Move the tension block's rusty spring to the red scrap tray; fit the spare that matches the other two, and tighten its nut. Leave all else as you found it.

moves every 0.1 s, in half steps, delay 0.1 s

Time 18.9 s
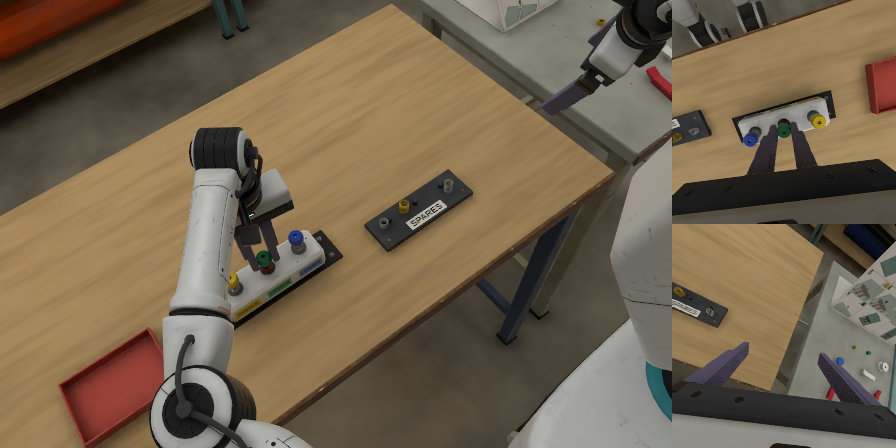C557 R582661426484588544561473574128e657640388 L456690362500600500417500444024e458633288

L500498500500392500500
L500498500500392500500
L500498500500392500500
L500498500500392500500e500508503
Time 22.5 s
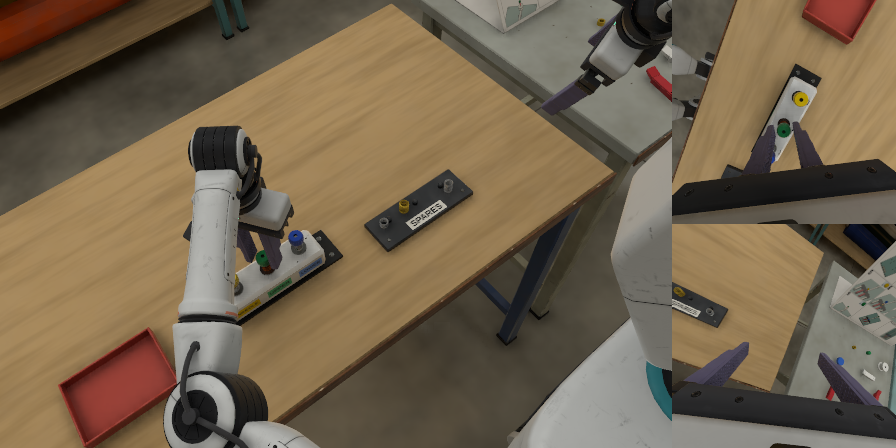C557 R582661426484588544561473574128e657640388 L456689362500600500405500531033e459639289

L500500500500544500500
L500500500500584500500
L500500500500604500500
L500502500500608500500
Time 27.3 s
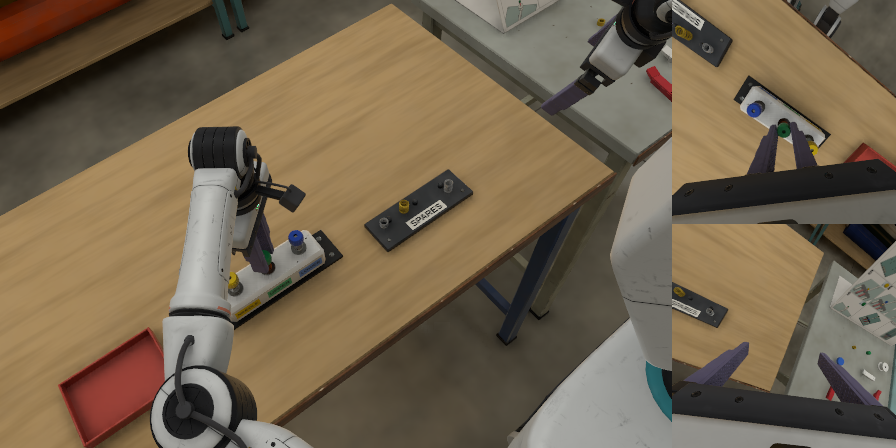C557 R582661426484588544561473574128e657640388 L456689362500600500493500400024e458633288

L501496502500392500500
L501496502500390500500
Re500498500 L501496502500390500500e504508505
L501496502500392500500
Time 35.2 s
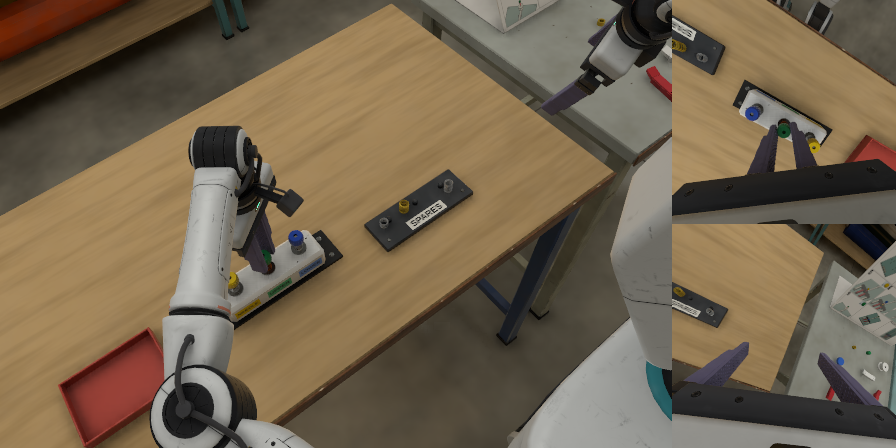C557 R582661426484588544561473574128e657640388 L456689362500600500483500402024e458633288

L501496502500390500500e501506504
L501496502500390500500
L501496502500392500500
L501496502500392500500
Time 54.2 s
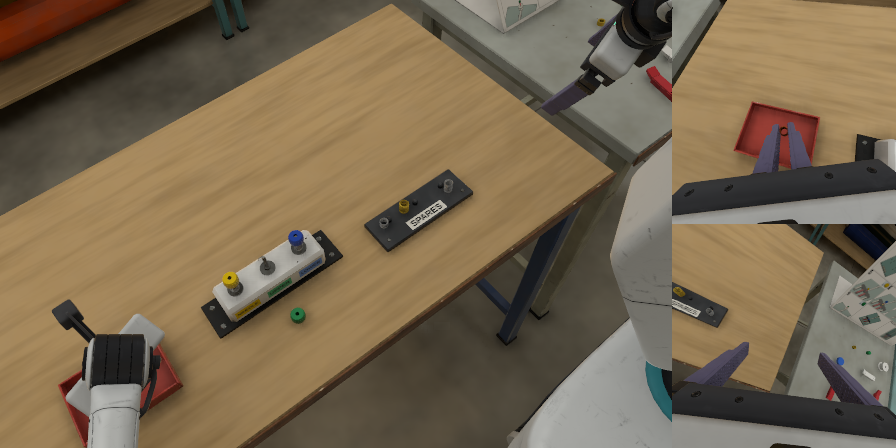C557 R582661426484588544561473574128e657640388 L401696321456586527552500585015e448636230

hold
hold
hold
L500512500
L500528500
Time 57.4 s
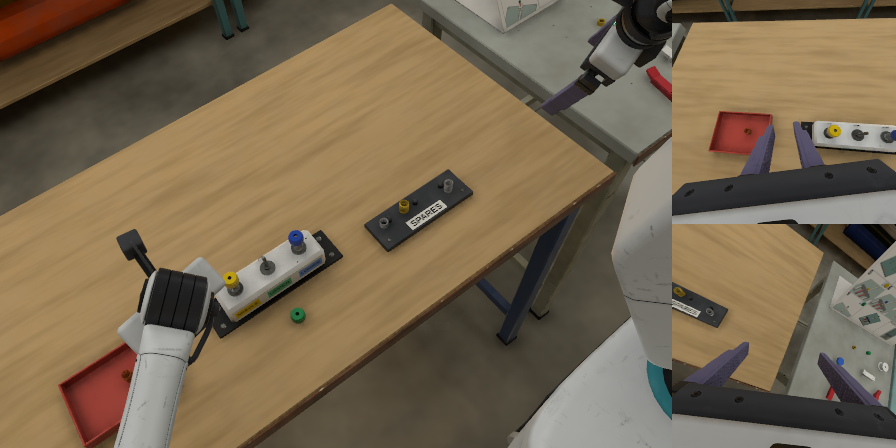C557 R582661426485588544561473574128e657640388 L430680340462586535569500573035e446632243

L588500560499512498500e500494562
L590500558499512498500
L590500558502512499500
L590500558502512499500
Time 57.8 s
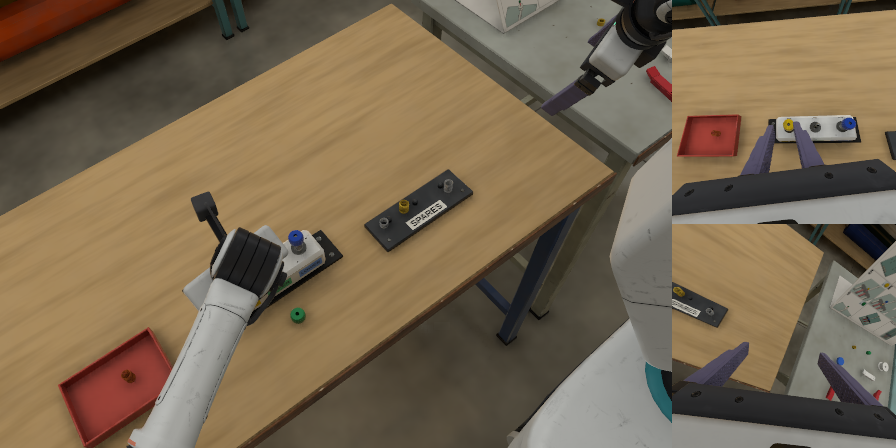C557 R582661426485588544561473574128e657640388 L447680351465586538574501567035e447631254

L588500557500512500500
L590500558500512500500
L590500558502512499500
L590502558502512499500
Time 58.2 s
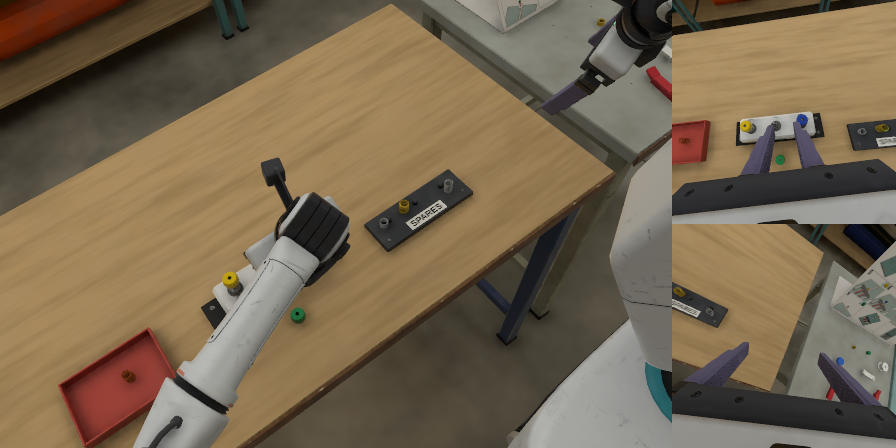C557 R582661426485588544561473574128e657640388 L466680363469586541580500560035e450631271

L588500557500512500500e535492577
L590500558500514500500e538486572
L590500558500514500500e544494572
Re498502501 L588502557500512500500e547502570
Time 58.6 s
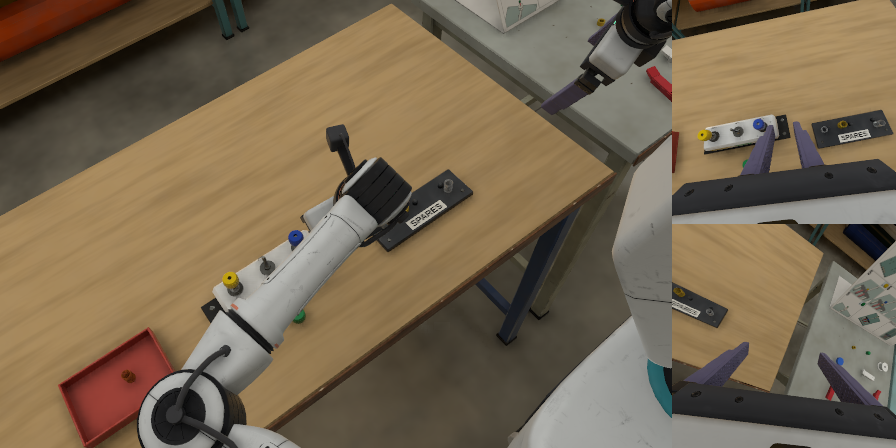C557 R582661426484588545561473574128e657640388 L486680375473586543585500553035e458629287

L590498558502512499500e551498565
Re498504501 L588500557502512499500e556498562
L590498558503512500500
L588504557501512502500
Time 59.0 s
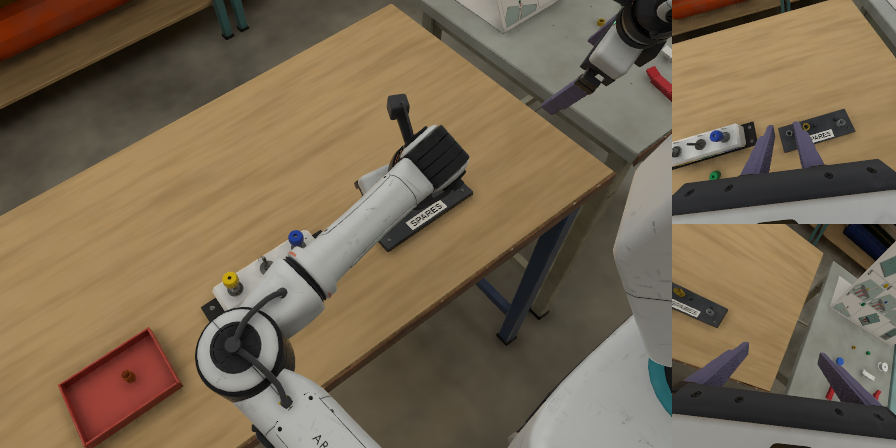C557 R582661426484588545561473574128e657639388 L506680388477586545589500545035e470628302

L590504558502512499500
L586520554502512499500
L576536549502514499500
L557548538503514500500
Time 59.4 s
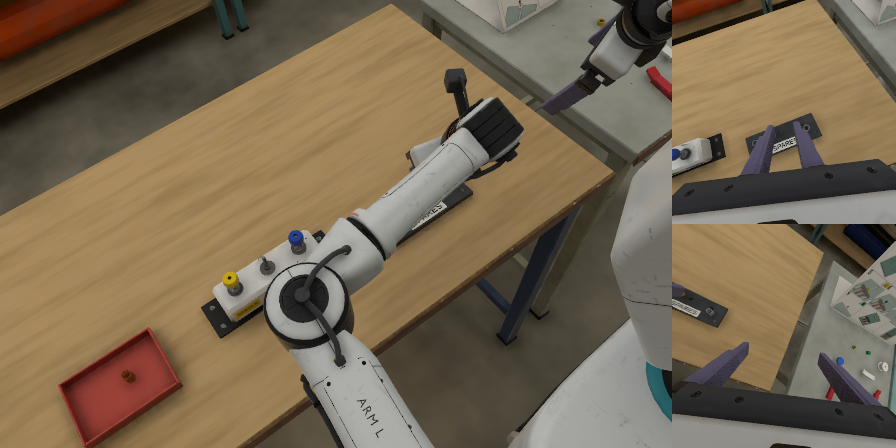C557 R582661426485588544561473574128e657640388 L525682399481586547593500537035e486629314

L533552522503512500500
L516544510502510499500
L505530503
L501514502500502500500
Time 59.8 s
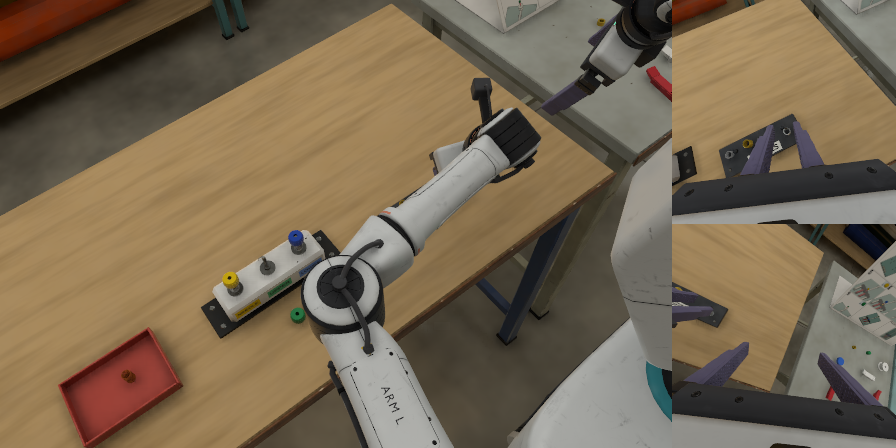C557 R582661426484588544561473574128e657640388 L534692405485586549596500529035e492635317

hold
hold
hold
L498510501500512500500
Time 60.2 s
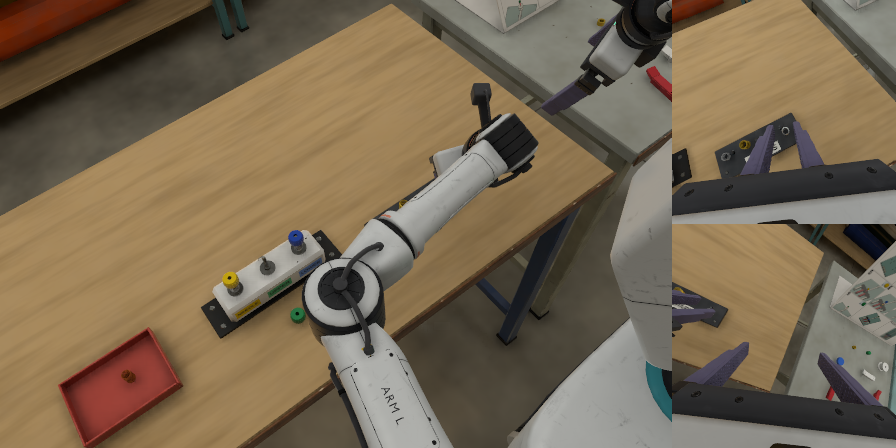C557 R582661426484588544561473574128e657640388 L535694405486586549596500528035e492636317

L500520503500524500500
L498526504500524500500
L501528504500518500500
L501532502500510500500
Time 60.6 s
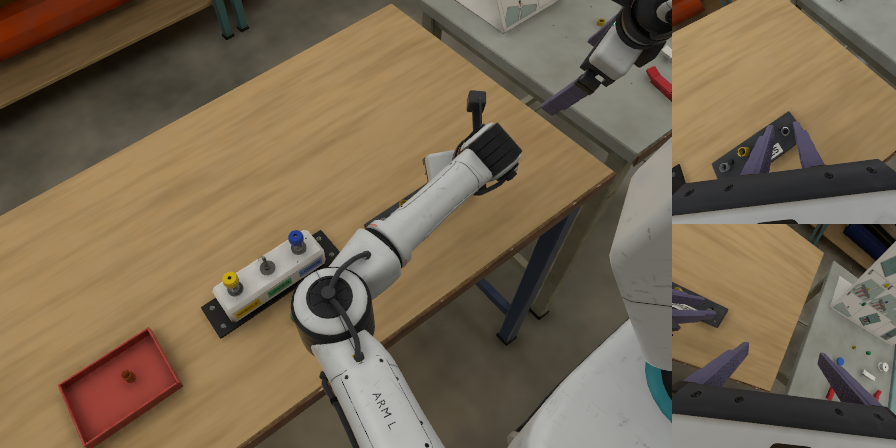C557 R582661426484588544561473574128e657640388 L534698406493586551599500514035e489638316

L500532500
L500524500
L500514500
hold
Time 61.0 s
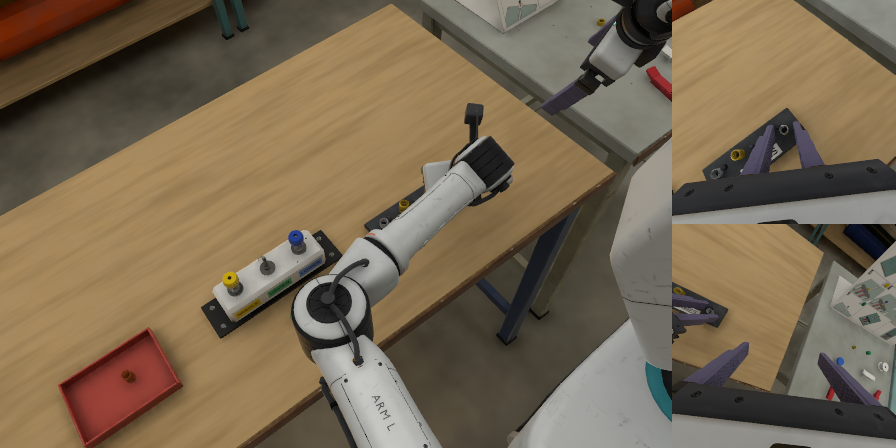C557 R582661426484588544561473574128e657640388 L535704406494586551599500511035e489641315

hold
hold
L500500500500500500465
hold
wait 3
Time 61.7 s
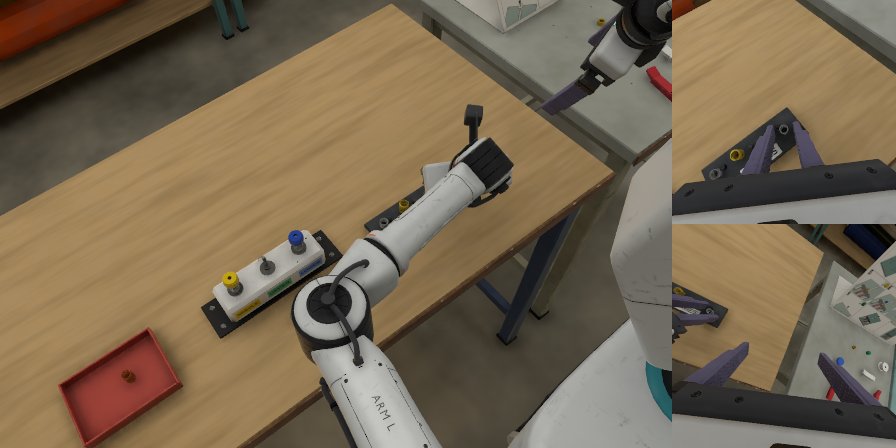C557 R582661426484588544561473574128e657640388 L535704406494586551599500511024e489642315

hold
L500490500
L500474500
L500452500500498500500
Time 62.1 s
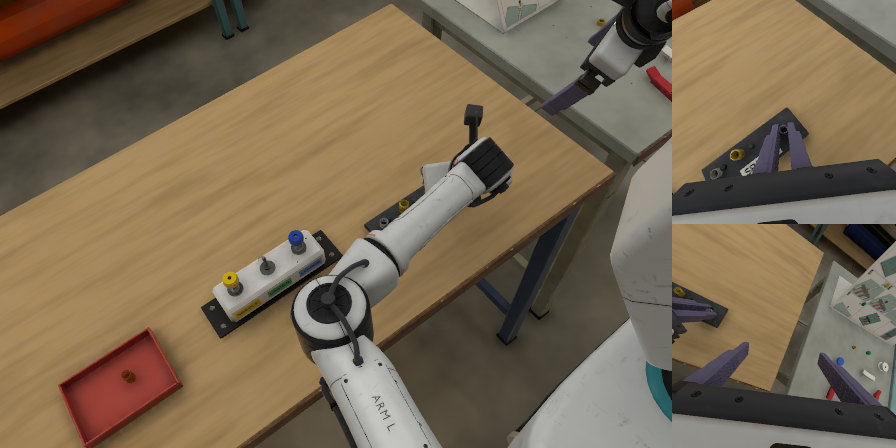C557 R582661426484588544561473574128e657640388 L535704406494586551599500511015e489641315

L499434498500494500500
L486422493500492500500
L470416483500488500500
L449424472500486500500
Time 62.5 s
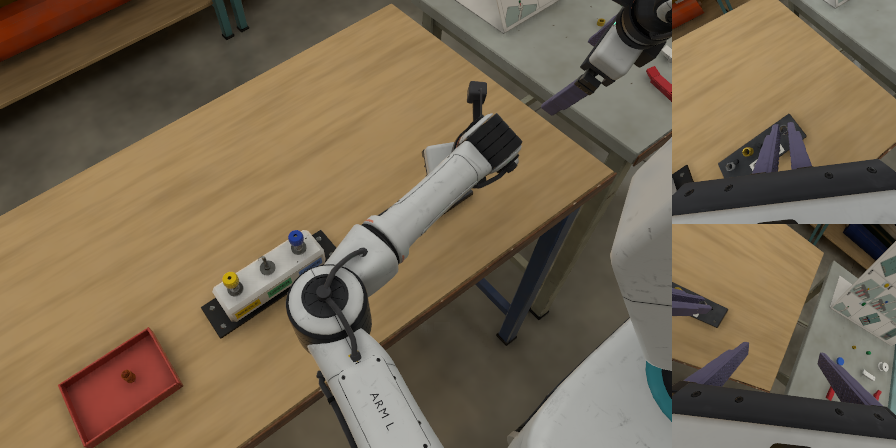C557 R582661426484588544561473574128e657640388 L533690405493586551599500515015e488635315

L431446461500486500500
L418470454497488500500
L412488450497488500500
L411498449500488500500
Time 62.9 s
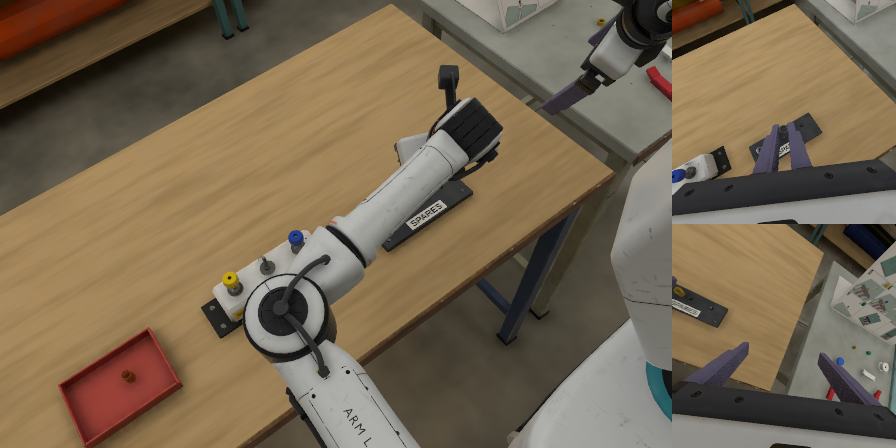C557 R582661426484588544561474574128e657640388 L519678397488586550597500524015e477628308

L411502449500488500500
L410502450498490501500
L411502449497490500500
L411500449497488500500
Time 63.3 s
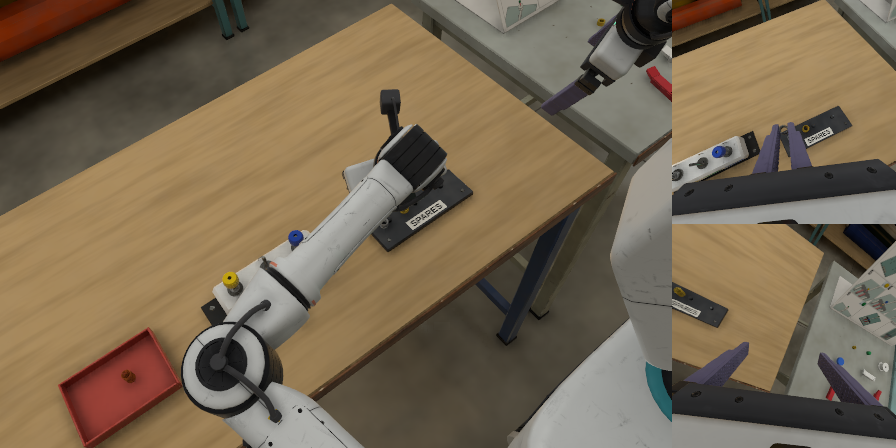C557 R582661426484588544561474574128e657640388 L500678387483585549595500532015e464629295

L410500447498488501500
L410502447500490500500e463496430
L411502449500490500500
L411500449500490500500
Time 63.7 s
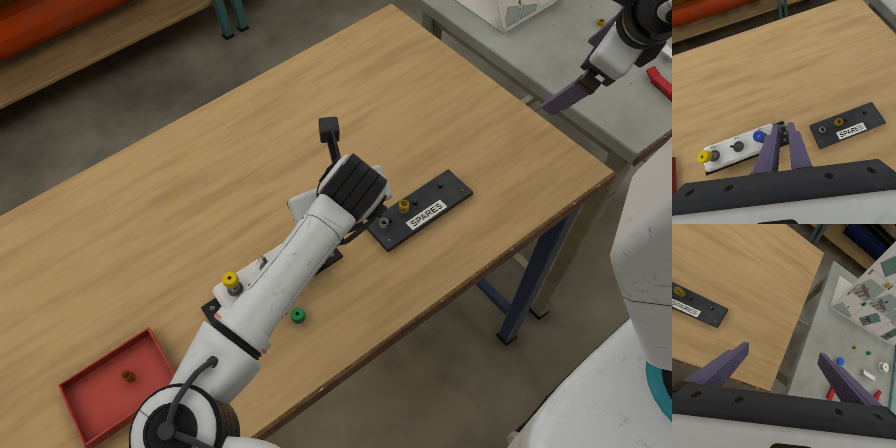C557 R582661426484588544561474574128e657640388 L480678376480586547592500540015e454630280

L415502451500490500500
L425508456498490501500
L441520466498490501500
L461524478498492501500
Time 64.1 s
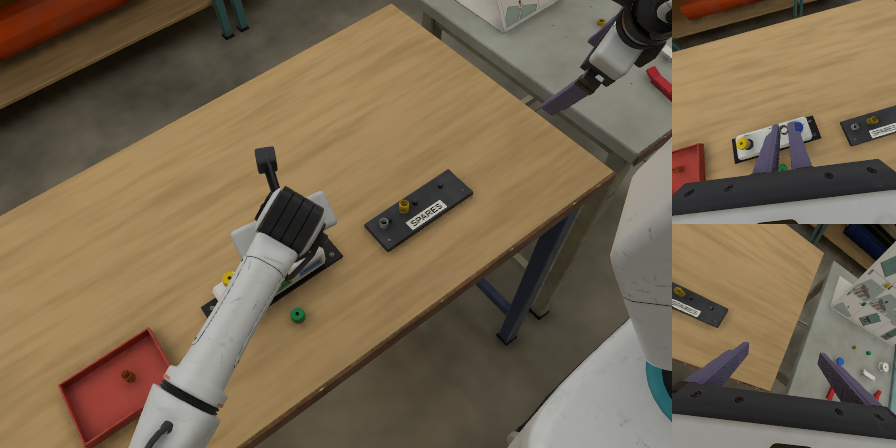C557 R582661426484588544561474574128e657640388 L462678365476586546589500546015e449631266

L481522490500494500500
L495514497
hold
L500500500
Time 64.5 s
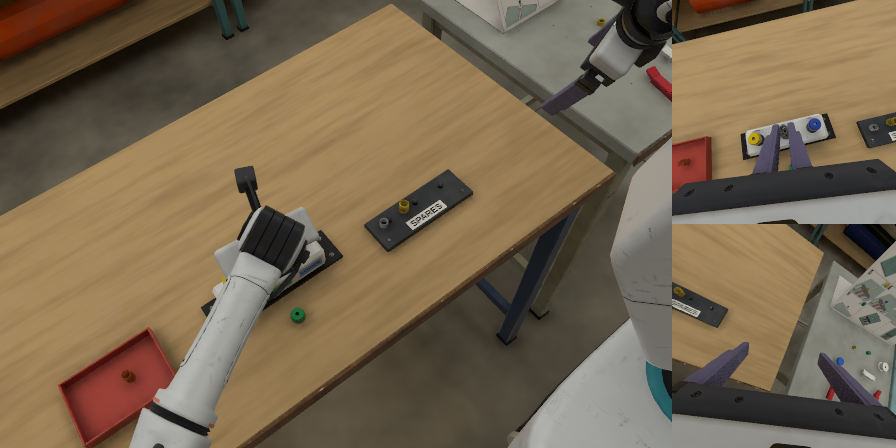C557 R582661426484588544561473574128e657640388 L456683362474586545586500550015e448633262

hold
hold
L500516500
L500532500
L498540501
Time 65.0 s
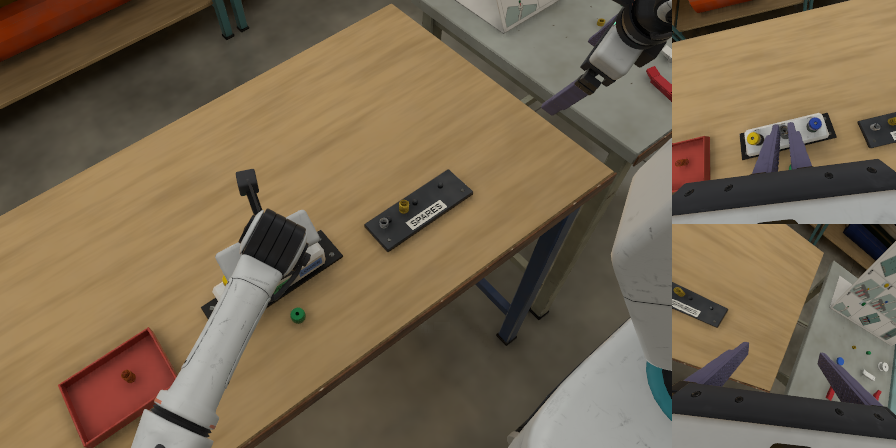C557 R582661426484588544561473574128e657640388 L456685362474586544586500550015e448634262

L500538500
L500530500
L500520500
L500510500
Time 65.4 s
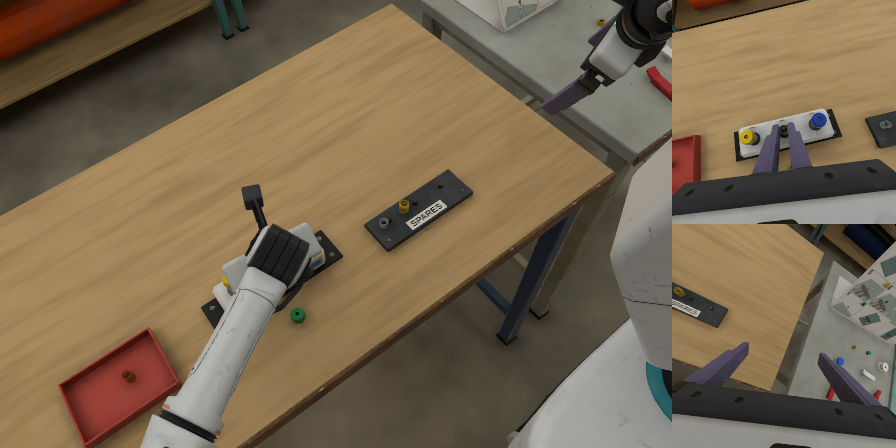C557 R582661426484588544561473574128e657640388 L456693363474586545586500550015e448638262

hold
hold
hold
L500500500500500500521
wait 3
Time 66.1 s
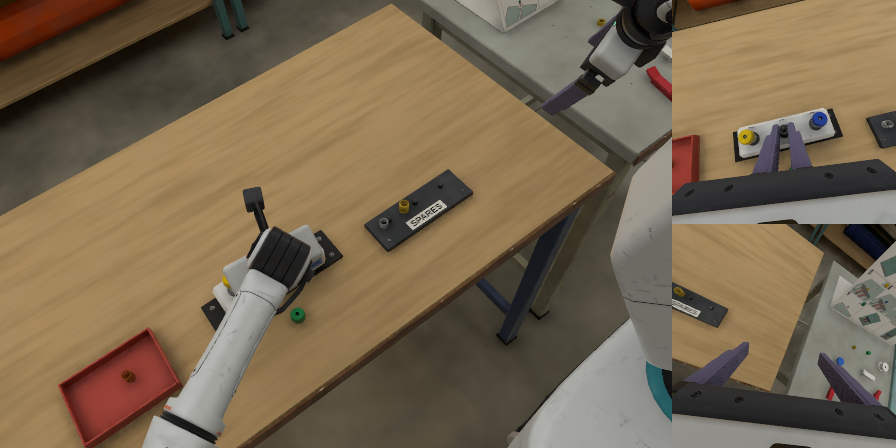C557 R582661426484588544561473574128e657640388 L456693363474586545586500550015e448638262

hold
hold
hold
hold
L500490500
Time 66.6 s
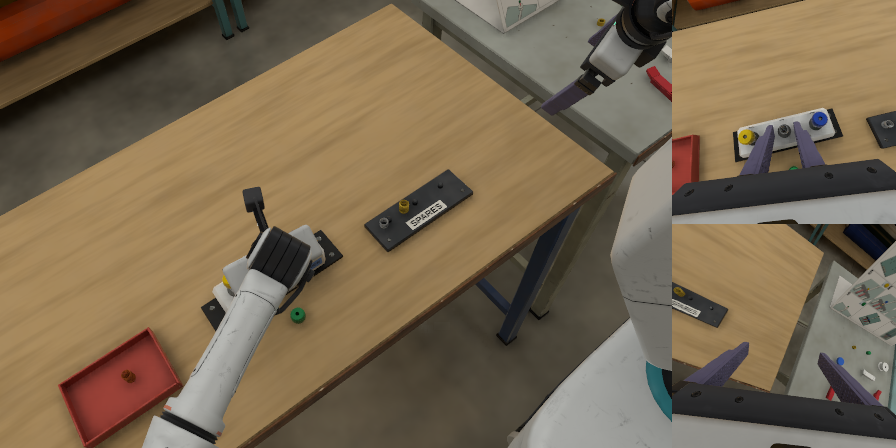C557 R582661426484588544561473574128e657640388 L456693363474586545586500550036e448638262

L500472500
L500458497497494497500
L501454494494482489500e502470519
L507460489491472486500
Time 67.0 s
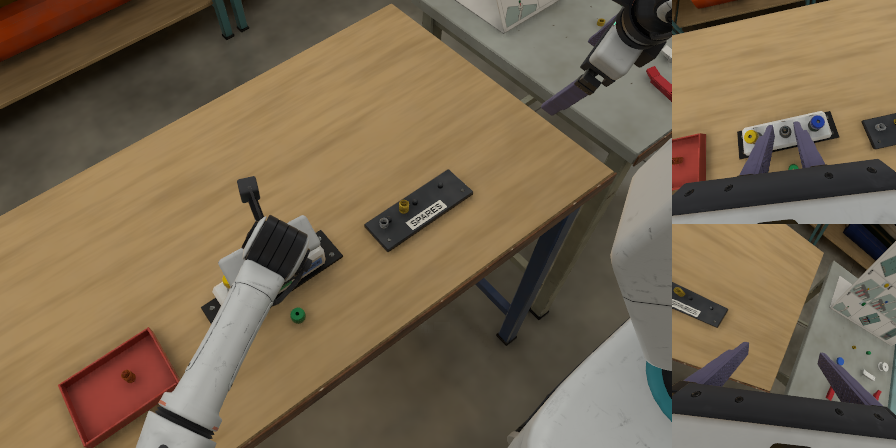C557 R582661426484588544561473574128e657640388 L456687362474587543584499553036e448636262

L513466481490468485500
L521478472490468485500
L525488464490468485500
L528498462490468485500
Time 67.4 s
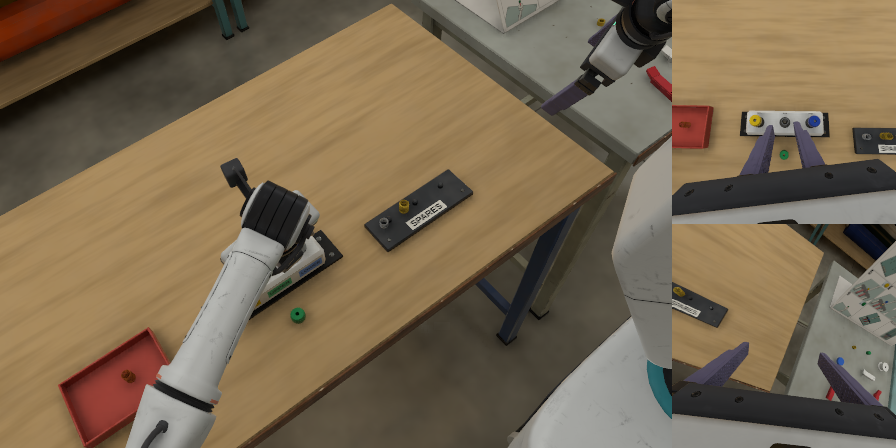C557 R582661426484588544561473574128e657639388 L459681357476592530569494572036e449631267

L526506466490468482500
L523516471490468482500
L518524475490468485500
L516534479490468485500
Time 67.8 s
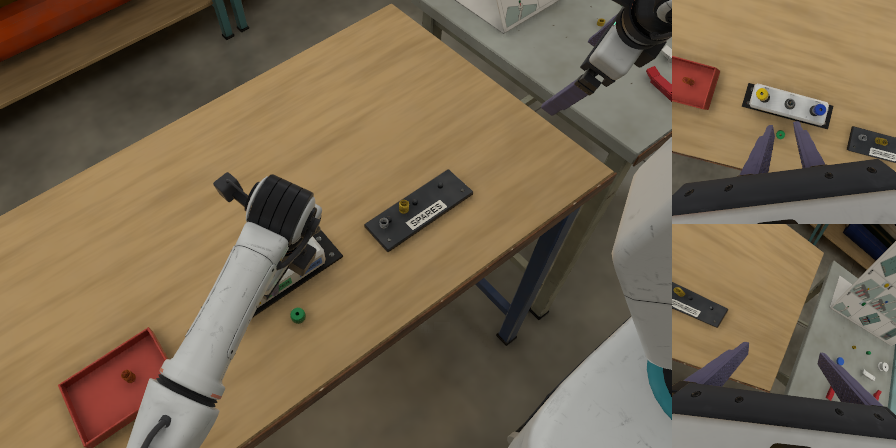C557 R582661426484588544561473574128e657639388 L465683350482597518549493587036e449631268

L514542483489468483500
L511550488489468483500
L506554492492468484500
L505556493492468484500
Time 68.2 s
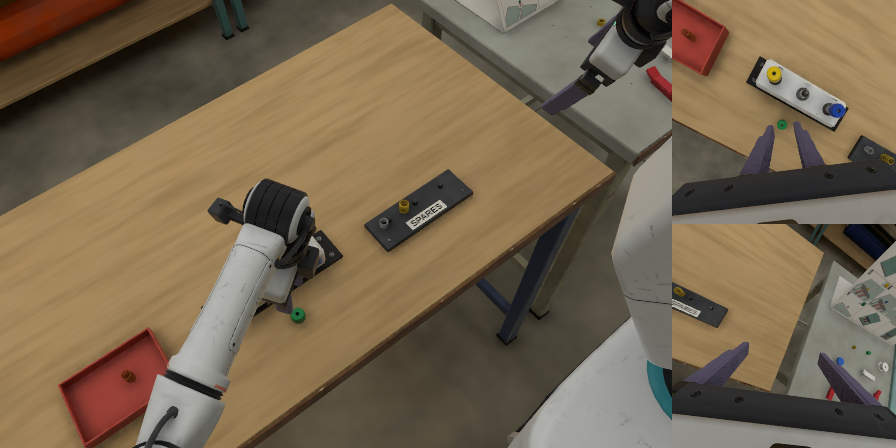C557 R582661426484588544561473574128e657639388 L467694346492599506522496597036e450636271

L505552496491470486500
L504538499494478489500
L502522499496488493500
L502510499497494497500
